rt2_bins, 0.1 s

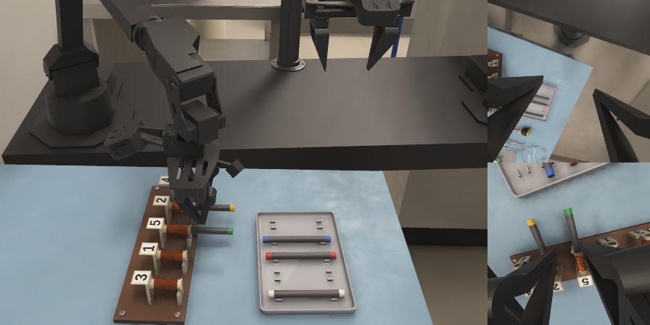R 445 -207 65, -1 -1 -100, 100 -8 -1, 30. L 287 21 213, -1 -1 -100, -2 100 -1, 66. Camera 972 -167 529, -81 3 -59, 4 100 0

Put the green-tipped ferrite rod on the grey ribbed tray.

0 129 128 127 128 127 127 140 128 128 128 128 128 128 0
